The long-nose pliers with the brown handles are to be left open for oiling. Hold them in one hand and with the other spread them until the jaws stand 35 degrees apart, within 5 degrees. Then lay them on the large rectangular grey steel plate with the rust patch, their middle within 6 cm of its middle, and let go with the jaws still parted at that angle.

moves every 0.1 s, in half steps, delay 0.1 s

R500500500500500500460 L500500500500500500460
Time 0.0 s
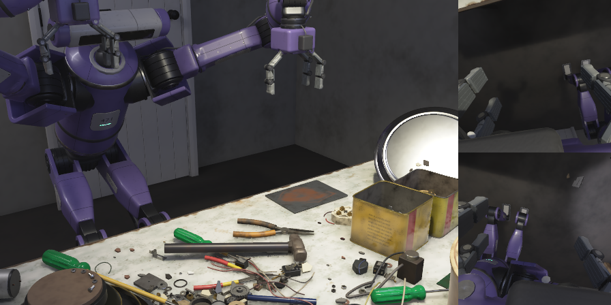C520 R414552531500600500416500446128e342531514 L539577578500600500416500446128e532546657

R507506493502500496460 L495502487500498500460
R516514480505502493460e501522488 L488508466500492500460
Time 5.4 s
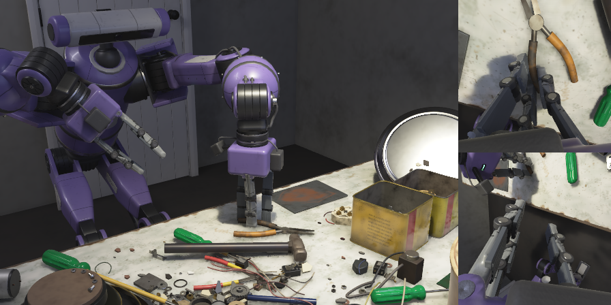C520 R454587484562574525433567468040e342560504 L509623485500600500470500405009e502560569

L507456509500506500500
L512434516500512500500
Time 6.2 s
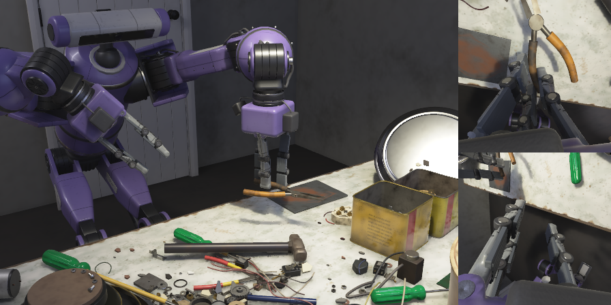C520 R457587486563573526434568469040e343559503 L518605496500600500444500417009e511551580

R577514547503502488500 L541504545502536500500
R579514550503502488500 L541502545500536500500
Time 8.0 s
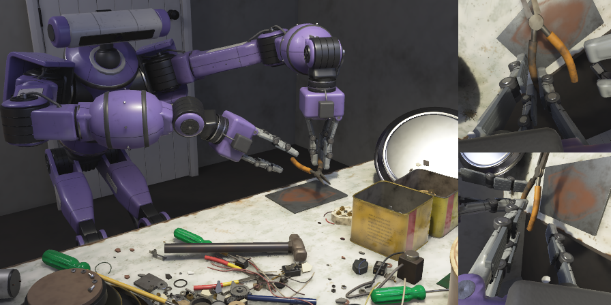C520 R526604525581550530453587483040e391573502 L550607531500600500400500496009e531553613

hold
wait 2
R498498498 L496500498
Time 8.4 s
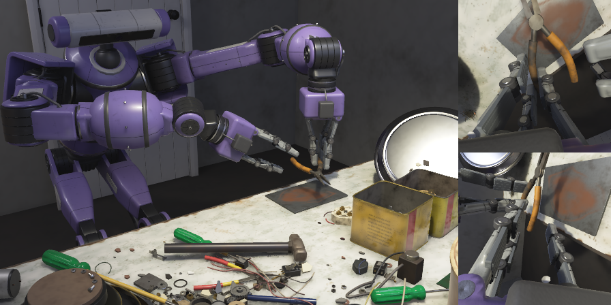C520 R526604525581550530453587483040e391573502 L550607531500600500400500496009e531553613

hold
hold
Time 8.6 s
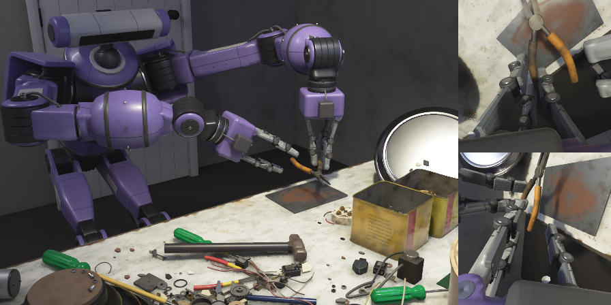C520 R526604525581550530453587483040e391573502 L550607531500600500400500496009e531553612

hold
R523516507 L500498500
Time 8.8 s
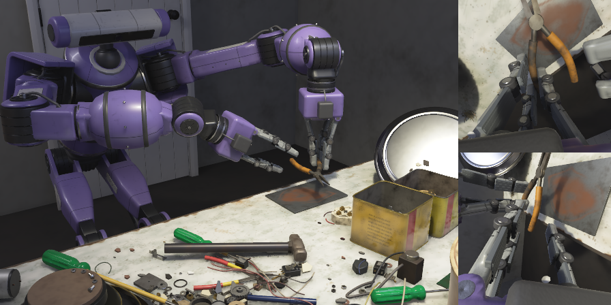C520 R526604525581550530453587483040e391573502 L550607531500600500400500496009e531553612

R545530513
R545530515
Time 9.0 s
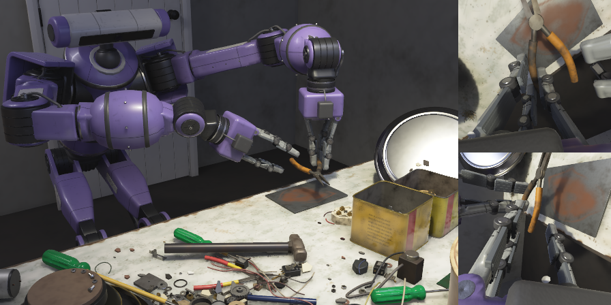C520 R529606526581550530453587483040e396575503 L550607531500600500400500496009e531553612

R529516509500500500500
R513506506
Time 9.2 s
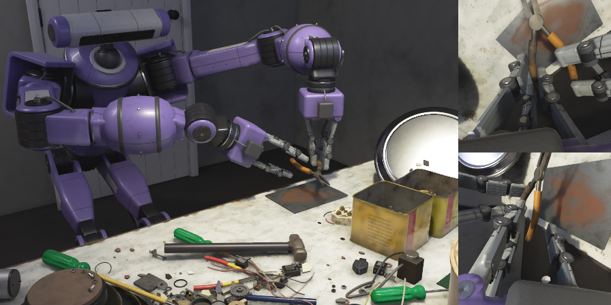C520 R533609527581550530453587483040e398576504 L550608531500600500400500496009e531553612

hold
hold
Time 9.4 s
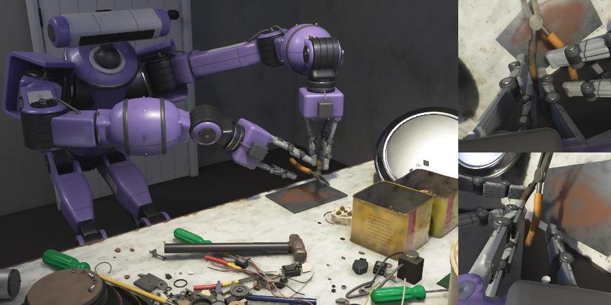C520 R535610528581550530453587483040e400577505 L550607531500600500400500496009e531553612

hold
R500500500500500500469
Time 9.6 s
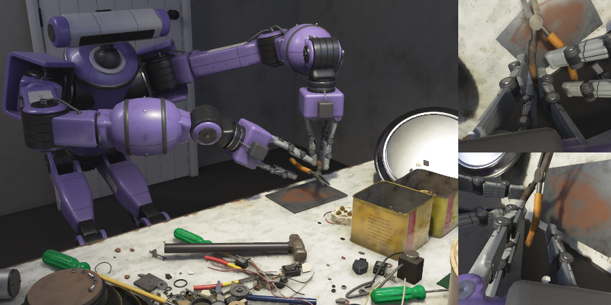C520 R535610528581550530453587483040e400577505 L550607531500600500400500496009e531553612

R500500500
hold
hold
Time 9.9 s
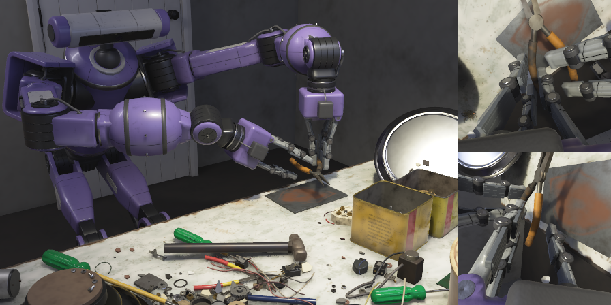C520 R535610528581550530453587483040e400577505 L550607531500600500400500496009e531553612

hold
hold
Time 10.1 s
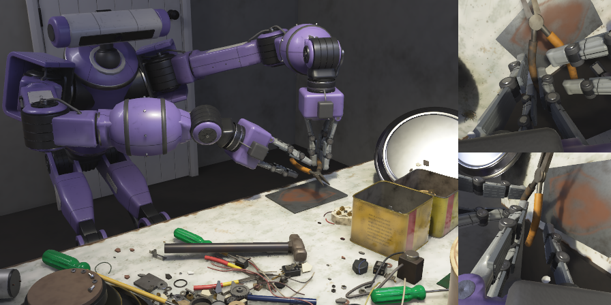C520 R535610528581550530453587483023e400577505 L550607531500600500400500496009e531553612

hold
L500498500498500500500
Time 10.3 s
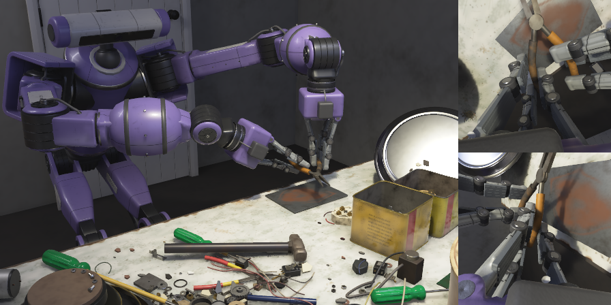C520 R535610528581550530453587483012e400577505 L550607531500600501400500496009e531553612

R498500498
R496500496502494500500
R493502493502488500500
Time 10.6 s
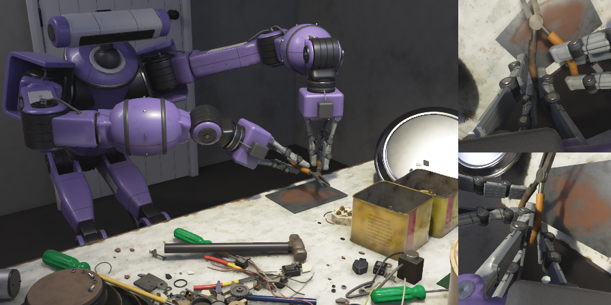C520 R534610528581550531454587482012e400578505 L550607531500600500400500496009e531553612

R491502491500482500500
R489502489500478502500
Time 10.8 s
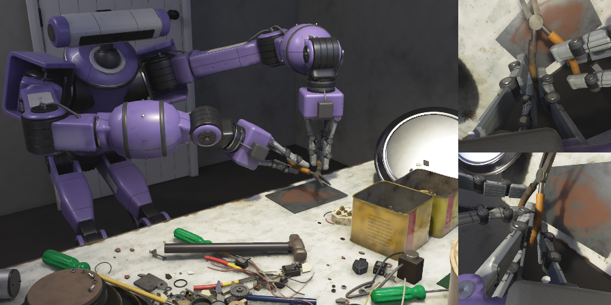C520 R534610527580549534455587480012e400580505 L550607531500600500400500496009e531553612

R488500486502476502500
R488500486502476500500
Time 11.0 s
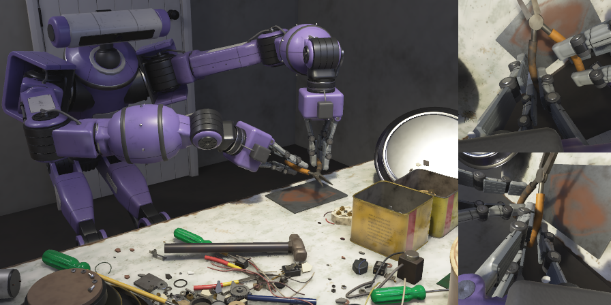C520 R533610526576550541456587476012e401583505 L550607531500600500400500496009e531553612

R490502485500476500500
R491500487500476502500
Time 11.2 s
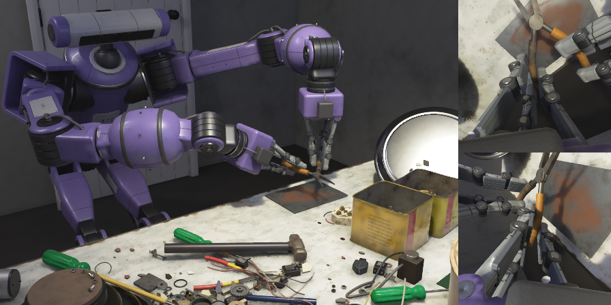C520 R531610524572549549459587472012e404586507 L550607531500600500400500496009e531553612

R493500489500482502500 L502498502
R495500491500488502500
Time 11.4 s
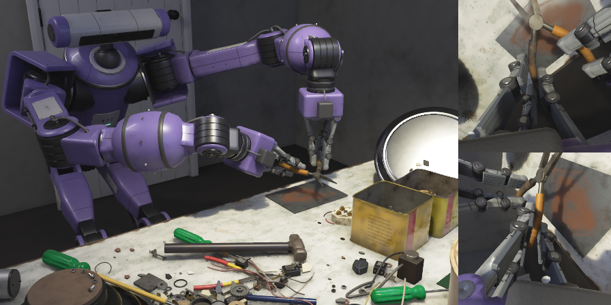C520 R530610523566550556462587468012e408587508 L550607531500600500400500496009e531553612

hold
hold
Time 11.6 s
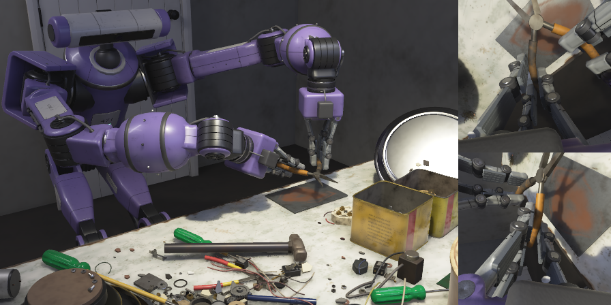C520 R530610522563550560464587466012e410587510 L550607531500600500400500496009e531553612

hold
hold
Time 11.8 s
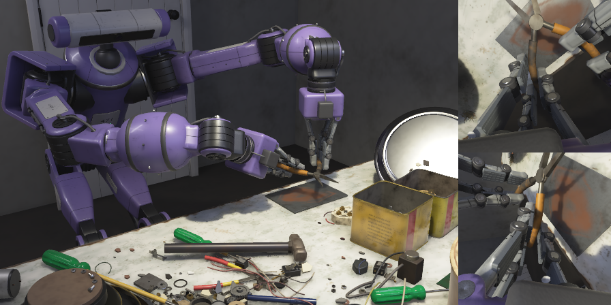C520 R530610522563550560464587465012e411587510 L550607531500600500400500496009e531553612

R498500498502500500528
hold
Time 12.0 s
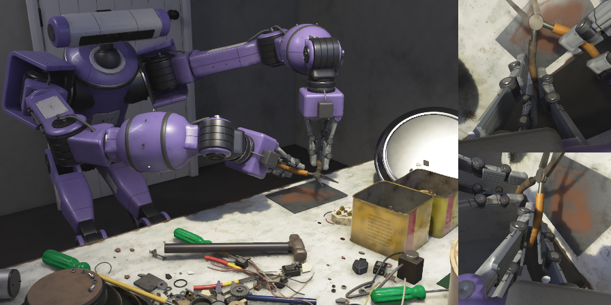C520 R530610522563550560464587465012e411587510 L550607531500600500400500496009e531553612

hold
R500500500500502502500
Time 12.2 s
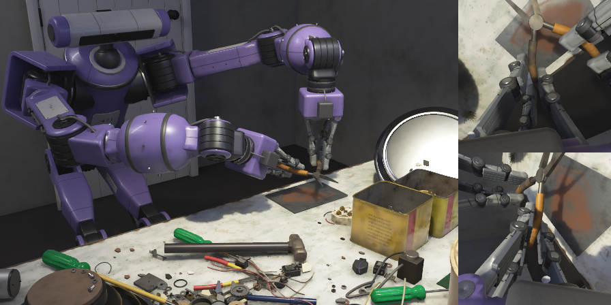C520 R530610522563549561465587466012e411587510 L550607531500600500400500496009e531553612

hold
hold
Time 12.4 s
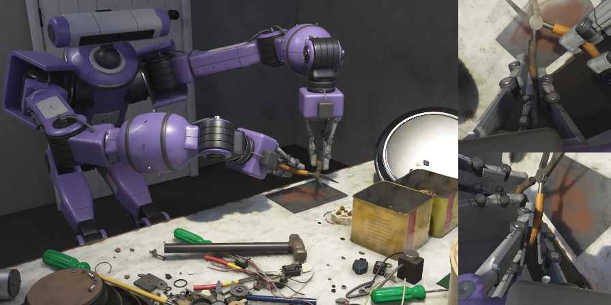C520 R530610522563550560464587465012e411587510 L550607531500600500400500496009e531553612

hold
hold
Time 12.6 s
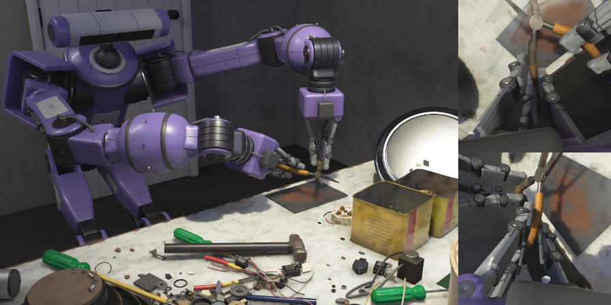C520 R529610522563550560464587466023e411587510 L550607531500600500400500496009e531553613

hold
hold
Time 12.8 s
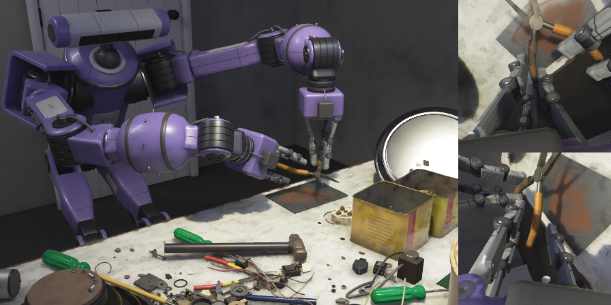C520 R529610522563550560464587466040e411587510 L550607531500600500400500496009e531553613

R495496495
R486488486
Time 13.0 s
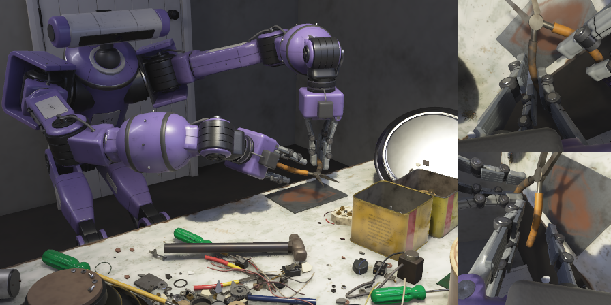C520 R529610522563550560464587466040e411587510 L550607531500600500400500496009e531553613

R473476475
R462462463
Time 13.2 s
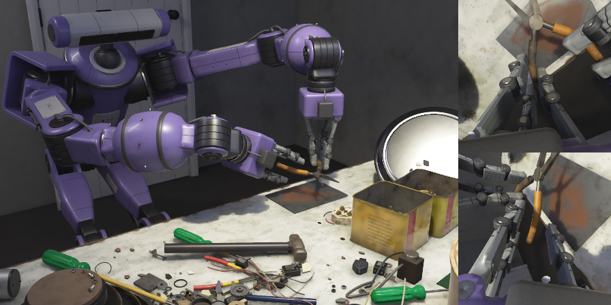C520 R526607519563550560464587466040e408585508 L550607531500600500400500496009e531553613

R451450454e464470482 L500510500
R446440449e462462481 L500530500
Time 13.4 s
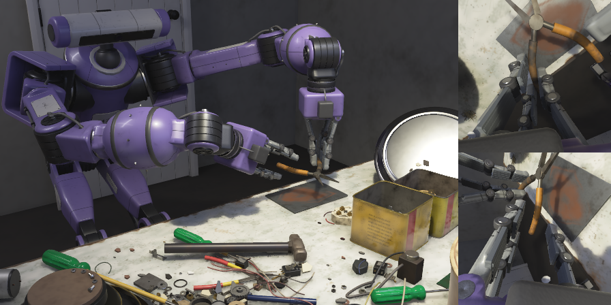C520 R523603515563550560464587466040e406584507 L550608531500600500400500496009e531553613

R451440452 L500546500
R462452463 L500550500
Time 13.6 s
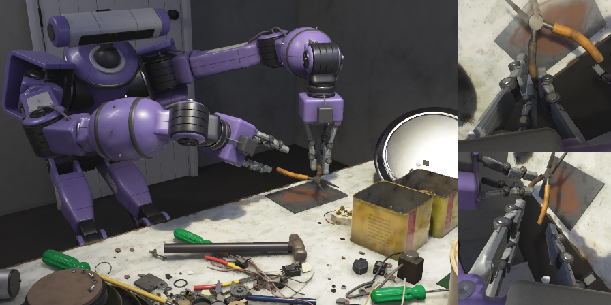C520 R515595508563550560464587466040e400578505 L550613531500600500400500496009e532556613

R478470479 L500542500
R491488491 L500532500e502506500
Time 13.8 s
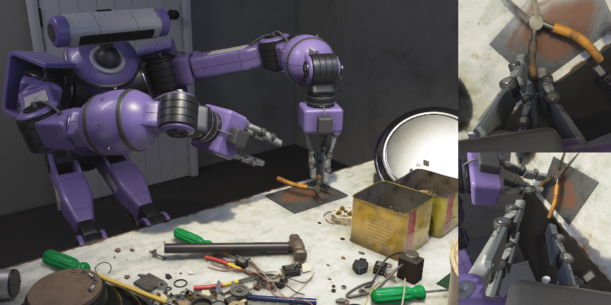C520 R513592506563550560464587466040e399577504 L550617531500600500400500496009e532557613

L500520500
hold
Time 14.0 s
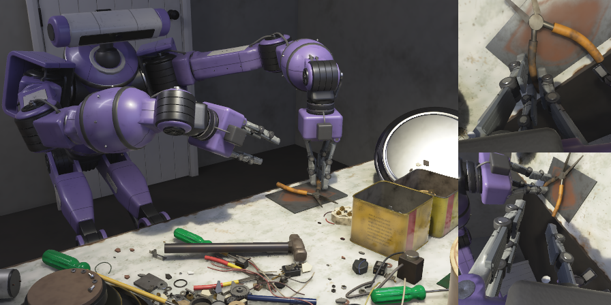C520 R512591505563550560464587466040e399576504 L550621531500600500400500496009e532558613

hold
hold
